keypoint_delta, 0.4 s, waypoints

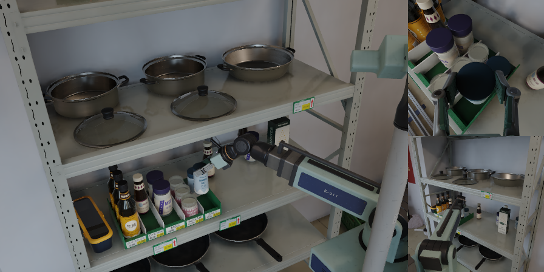R -55 895 1268, -74 62 27, 34 0 94, 56. Base. Camera 1075, -2 51 86, 100 5 0

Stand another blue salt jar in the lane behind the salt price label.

R498522504503501510497501491
